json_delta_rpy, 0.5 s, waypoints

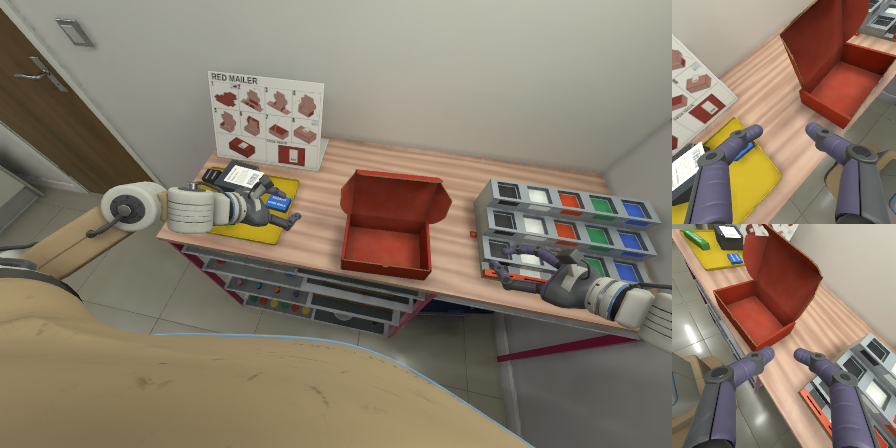R 395 -244 1127, 54 57 -62, 81 -55 20, 22, tips 0 -19 146, 0 19 147. L 400 238 1115, 66 -33 -67, -58 -79 -19, 50, tips 0 33 146, 0 -33 147. Base. Head 17 57. Camera 81 19 1610, 51 16 -84, 29 -96 0

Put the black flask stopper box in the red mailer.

{"right": {"position": {"x": -0.7, "y": -1.6, "z": 0.0}, "rotation": {"roll": 0.1, "pitch": 0.0, "yaw": 0.0}, "grip": 0.18, "thumb": {"thumb_x": 0.0, "thumb_y": -0.1, "thumb_z": 0.0}, "index": {"index_x": 0.0, "index_y": 0.7, "index_z": 0.1}}, "left": {"position": {"x": -0.4, "y": -1.6, "z": 0.5}, "thumb": {"thumb_x": 0.0, "thumb_y": 0.7, "thumb_z": -0.2}, "index": {"index_x": 0.0, "index_y": 0.1, "index_z": 0.1}}, "base": {"forward": -28.5, "left": 110.3, "turn_left": -9.8}}
